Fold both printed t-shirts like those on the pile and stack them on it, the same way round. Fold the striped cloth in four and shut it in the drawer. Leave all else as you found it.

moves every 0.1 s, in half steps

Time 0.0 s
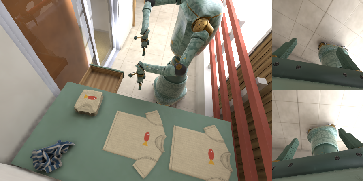C555 R534740536501600500496500600110e544650598 L524757447500600500496500600110e589680422

L500498500
R499486510 L502484503
R499466524499500503500 L503460512499500503500
R498446540499500506500 L505434518499500506500
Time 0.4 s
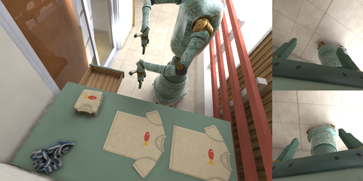C555 R534737538500600500496500600110e544647601 L524753448499600500496500600110e589678421

R495432551500500507500 L508414523500500507500
R494422557501500509500 L509406525500500507500
R495420558500500507500 L509404528500500507500
R494420559500500507500 L509404528500500507500
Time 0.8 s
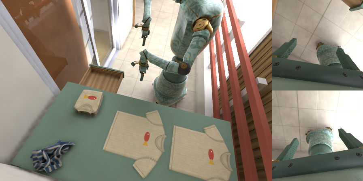C555 R532719551493600500496500600110e546634615 L526731454492600500496500600110e591670415

R494422559500500507500 L509402528500500507500
R495422558500500507500 L509402528500500507500
R494420557500500507500 L509404528499500506500
R493420558502500506500 L509404528499500506500
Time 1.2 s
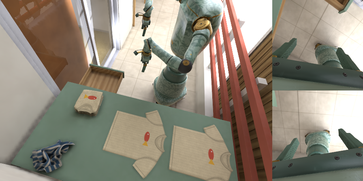C555 R531701564487599499496501600110e552622629 L528710460487599499496500600110e590662412

R494422559503500508500 L509402528500500507500
R494422559501500509500 L509402528502500506500
R494420559500500507500 L509402528502500506500
R494420559502500506500 L509404528500500507500
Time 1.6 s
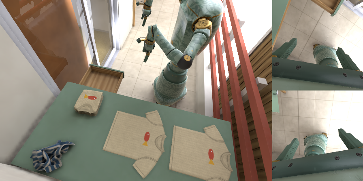C555 R529684577481598499496501600110e562613642 L530689466481598500496500600110e586653411

R495420558502500506500 L508404526500500507500
R495420558500500507500 L508402526500500507500
R494422559501502509500 L509402528499500506500
R495432551502502506500 L508416526499502506500
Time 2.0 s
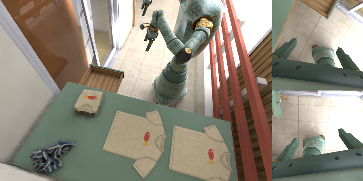C555 R528667589476597499496500600110e575608652 L532668472476597499496500600110e581640413

R495448539501500504500 L505438518501502504500e484462513
R495468522 L504462509e489480509
hold
R500496500 L500498500
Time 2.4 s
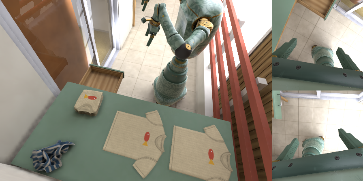C555 R528662593475597498496500600110e580606655 L533662473474597499497500600110e579635414

hold
hold
hold
hold
B501499505
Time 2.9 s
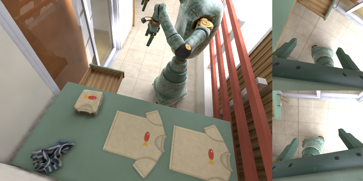C555 R527661593475597499496500600110e580606655 L532662473474597499497500600110e579635414

B503499512
B506498520
B508497527
B510496535
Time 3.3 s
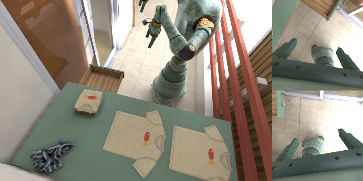C555 R521662586475597497489500599110e571606653 L534662467474597498490500599110e583635412

B512495543
B514495550
R500500500 B515494555
B517494561
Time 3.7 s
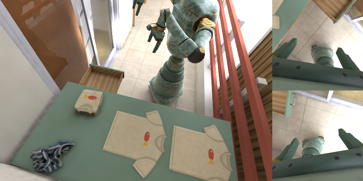C555 R510662573475597494476500597110e549606644 L539662456475597494477500597110e596635408

B518493567
B520493571
B521492575
B522492578
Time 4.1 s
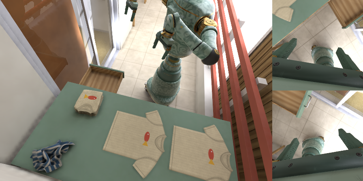C555 R497662547477597489456500590110e520606625 L550662440477597489457500590110e616635404

B523492581
B523492582
B523492583
B523492583
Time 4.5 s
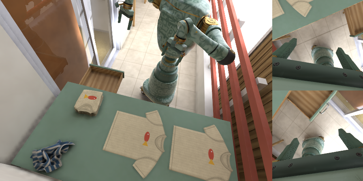C555 R488662511481597483433500574110e491606596 L568662422481597483433500575110e639635406

B523492583
B523492582
B523492579
B521492575
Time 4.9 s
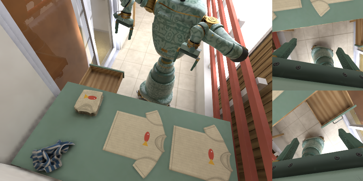C555 R489662478486597479417500556110e471606561 L588662411485597479417500556110e661635413

B520492572
B519493569
B518494563
B516494558
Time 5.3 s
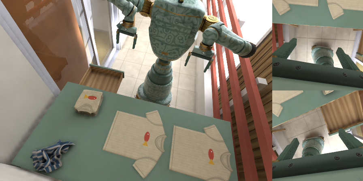C555 R495662452490597476407500538110e461606529 L606662407490597476408500538110e678635423

B514494551
B512495544
B510496537
B509497531
